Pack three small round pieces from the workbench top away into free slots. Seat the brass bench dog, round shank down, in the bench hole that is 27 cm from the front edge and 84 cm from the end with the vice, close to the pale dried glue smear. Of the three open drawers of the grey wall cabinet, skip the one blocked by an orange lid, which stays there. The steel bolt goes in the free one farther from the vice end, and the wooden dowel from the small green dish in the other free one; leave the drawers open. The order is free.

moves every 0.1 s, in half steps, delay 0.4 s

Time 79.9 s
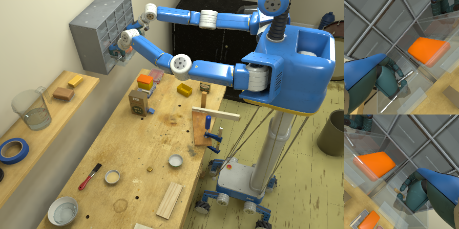C548 R437738616493600502403493522005t517530606i519556608m507545565e547702610 L420737568492600500589507456009t518473607i519442608m506455564e509699502

R507490497 L505492497
R507474497500500502500 L505476497501500502500m500500502
R507454497501500506500m499500501 L507454497503500507500
R513436497504500511500 L512434494506500512500e490484465
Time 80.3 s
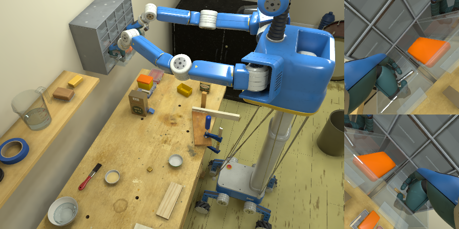C548 R437738616493600502403493522005t517533606i518561608m507544571e547702610 L420737568492600500589507456011t517472607i518435608m506457572e509699502

R517422496505500515500 L516422493507500514500
R520418494504500519500e519492541 L520418492508500516500
R525422491503500521500e517496541 L527422492508500516500
R540438487504500517500 L541430485510500517500i499497501
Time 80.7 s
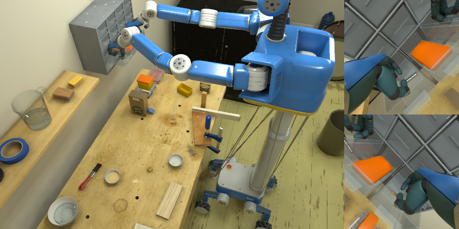C548 R437732615490599502403490522004t517533606i518561608m506543574e548701611 L420731568489599501589511456010t517471607i518436608m506457574e509698501

R560460481503500513500 L560458479507500514500
R574480474502500511500 L572480472506500512500i500499500
R581492472502500511500 L579492471504500507500
R583496470502500509500 L583498470504500507500
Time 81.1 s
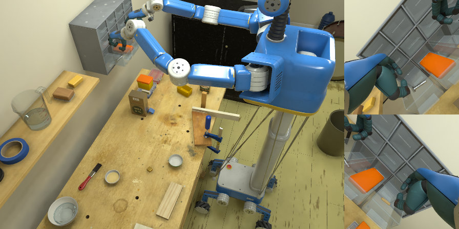C548 R440716614477597505405476521004t517533606i518561608m506543574e552701620 L423715567477597507587524457009t517471607i518436608m506457574e506695490

R581496472502500509500 L581498472503500507500
R574496474501500506500 L574498474503500507500
R565498478501500506500 L565500478503500505500e508508459
R551498483 L551500483503500503500
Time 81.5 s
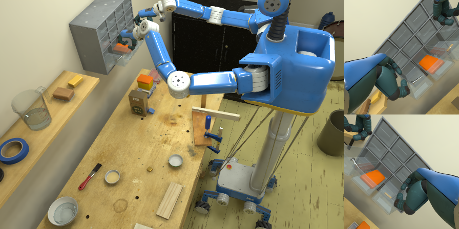C548 R455712609468595507408467521004t517533606i518561608m506543574e561709631 L438712562470595511585532458010t517471607i518435608m506457574e505700474

R538500488501500502500 L538500486501500502500
R518500492 L520498492
hold
hold
